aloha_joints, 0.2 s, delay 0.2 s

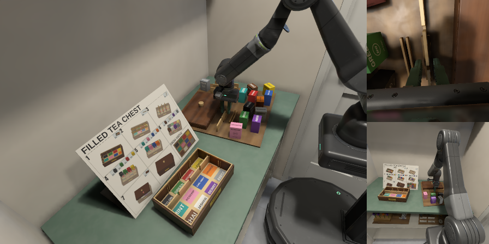R joints -4 51 85 0 44 -86, 584 -30 44, 0 0 -100, 100 0 0, 21. Torso joints 473. Base. Camera 348 755 667, 41 -65 -64, -89 -45 -11
[-0.067, 0.893, 1.477, 0.003, 0.768, -1.502, 0.19, 0.473, 0.000, 0.000, 0.000]

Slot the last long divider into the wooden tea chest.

[-0.066, 0.893, 1.477, 0.003, 0.769, -1.502, 0.00, 0.473, 0.000, 0.000, 0.000]
